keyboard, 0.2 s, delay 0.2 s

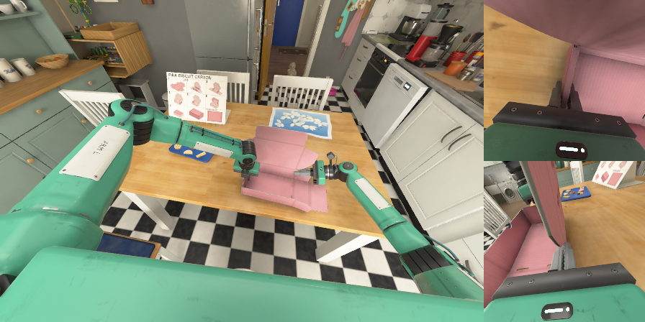R 265 625 475, -92 31 23, 25 1 97, 3. L 23 650 462, 2 99 14, 97 1 -24, 12. Base. Head 6 49. Camera 684, 0 75 66, 100 0 0

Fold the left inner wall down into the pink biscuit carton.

R> x3 L> d2 r1 w5 i7 l2 x1
